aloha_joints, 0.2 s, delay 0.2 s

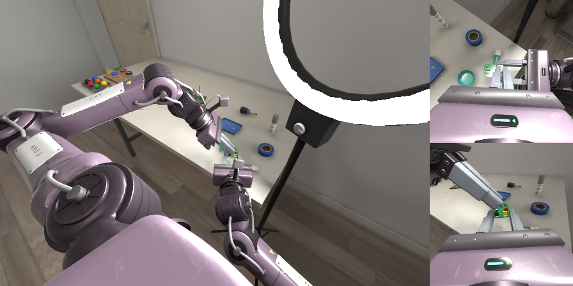R joints 42 -7 -94 92 39 -44 -151, 409 321 877, 71 69 -18, 70 -72 0, 34. L joints 103 109 -89 131 -64 20 -106, 398 323 920, 45 -46 -77, -72 -70 0, 4. Torso joints 595. Camera 107 66 1310, 48 54 -69, 75 -66 0
[1.794, 1.906, -1.559, 2.285, -1.119, 0.341, -1.852, 0.03, 0.726, -0.123, -1.638, 1.607, 0.685, -0.774, -2.643, 0.31, 0.595]

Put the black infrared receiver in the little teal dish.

[1.809, 1.908, -1.500, 2.282, -1.174, 0.384, -1.837, 0.00, 0.726, -0.122, -1.638, 1.607, 0.685, -0.774, -2.643, 0.00, 0.595]
